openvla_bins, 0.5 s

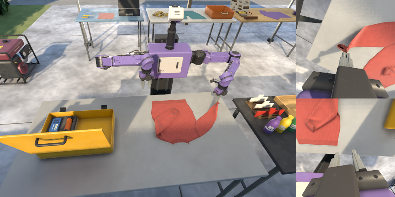R -14 -94 1181, -2 71 70, -94 23 -26, 40. L 534 7 1274, -3 71 70, -86 34 -38, 2. Base. Camera 999, 3 -71 -70

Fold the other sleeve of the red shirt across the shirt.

113 146 109 129 112 111 108 86 108 106 123 157 147 11 128 128 128
